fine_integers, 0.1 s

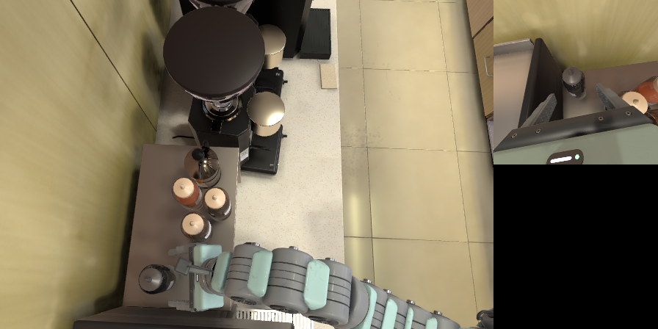R 896 -51 591, 61 5 -79, 9 -100 0, 92. Base. Camera 746 -71 1398, 1 -28 -96, -100 -3 0
89562,-5104,59098,-29407,-1336,-10153,9231,0,0,0

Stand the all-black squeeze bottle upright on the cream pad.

90982,-4941,57467,-29408,-1345,-10118,9231,2,5,2
